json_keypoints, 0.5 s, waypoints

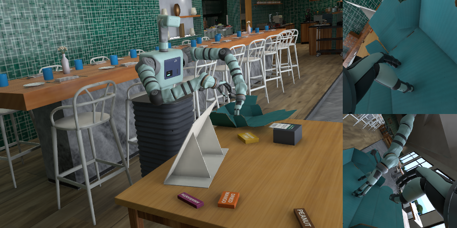R 552 -82 207, 33 41 -85, 8 89 45, 30, tips 13 18 105, 18 60 105, 4 60 105. L 546 43 15, 0 2 -100, -28 96 2, 64, tips 14 -6 106, 18 -81 106, 3 -83 104. Base. Camera 1487 -1825 642, -60 76 -26, 80 60 -10
{"right": {"points": [511.7, -130.2, 308.9, 549.5, -103.6, 195.4, 553.7, -59.6, 218.0], "thumb": [12.6, 18.2, 104.8], "index": [17.6, 60.3, 105.5], "middle": [3.6, 60.5, 105.1]}, "left": {"points": [546.9, 40.6, 134.7, 534.8, 83.1, 15.5, 558.2, 2.5, 13.9], "thumb": [13.7, -5.9, 106.1], "index": [18.0, -81.4, 105.5], "middle": [3.2, -83.4, 104.2]}, "base": [0.0, 0.0, 0.000]}

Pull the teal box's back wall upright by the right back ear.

{"right": {"points": [575.5, -117.0, 259.3, 606.6, -119.6, 140.9, 607.2, -71.1, 150.3], "thumb": [12.6, 18.0, 104.8], "middle": [3.6, 60.2, 105.1]}, "left": {"points": [545.5, 44.6, 119.3, 531.7, 91.7, 0.2, 557.3, 1.8, -1.6], "thumb": [12.6, 2.5, 104.3], "index": [18.1, -81.8, 105.3], "middle": [3.9, -84.6, 105.0]}, "base": [0.1, 0.0, 0.000]}
